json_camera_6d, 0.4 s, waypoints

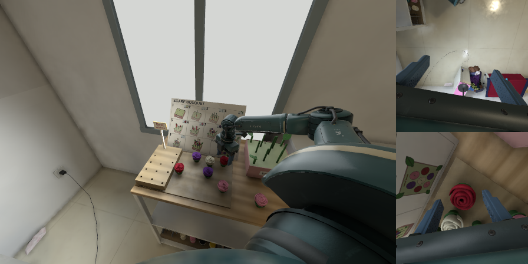R 134 130 709, 0 80 60, 52 52 -68, 71. L -413 242 72, 1 80 60, -44 55 -71, 110. Base. Head -36 37. Camera 596, 0 -80 -60
{"right": {"position": [0.134, 0.130, 0.709], "rotation": [0.855, -0.314, 0.414, 0.519, 0.517, -0.681], "gripper": 0.071}, "left": {"position": [-0.413, 0.242, 0.072], "rotation": [0.898, 0.260, -0.354, -0.439, 0.546, -0.713], "gripper": 0.110}, "base": [0.000, 0.000, 0.000], "head": [-0.621, 0.647]}

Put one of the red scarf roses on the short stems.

{"right": {"position": [0.134, 0.141, 0.717], "rotation": [0.857, -0.312, 0.409, 0.514, 0.520, -0.682], "gripper": 0.071}, "left": {"position": [-0.414, 0.242, 0.072], "rotation": [0.898, 0.260, -0.354, -0.439, 0.546, -0.713], "gripper": 0.110}, "base": [0.000, 0.000, 0.000], "head": [-0.620, 0.647]}
